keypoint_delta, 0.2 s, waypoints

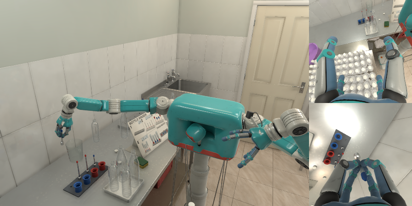R -519 651 1062, -32 95 -3, -73 -23 65, 4, tips 0 -9 123, 9 0 122, 0 8 123, -9 0 122. L 312 464 679, -69 67 28, 5 -34 94, 126, tips 0 73 123, 73 0 123, 0 -73 123, -73 0 123. Base. Camera 1041, 1 39 92, 100 -1 0

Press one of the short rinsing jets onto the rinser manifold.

R502501500494498502501500497t500505497i495500497m500493496r506500497 L500500500 B498500500
